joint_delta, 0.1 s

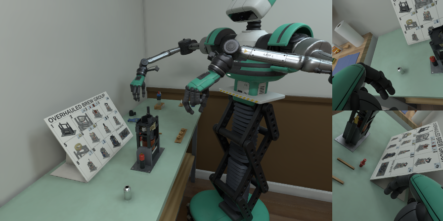R joints 64 87 -80 90 120 -48 -55, 435 -440 190, -1 1 -100, 74 67 0, 70, tips 15 4 124, 24 89 125, 7 89 125, -10 40 66, -22 39 59. L joints 69 66 -64 123 61 -71 43, 462 192 313, 1 -1 -100, -97 23 -1, 20, tips 15 -30 124, 24 -64 125, 6 -64 126, -10 -41 66, -22 -39 60. Torso joints 412. Base. Camera 854 727 551, -43 -83 -35, -89 46 -2

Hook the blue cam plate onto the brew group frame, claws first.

R450448486395580493335501t500500500i500500500m500500500r500500500l500500500 L495531509505510494510501t500500500i500500500l500500500 B500500500
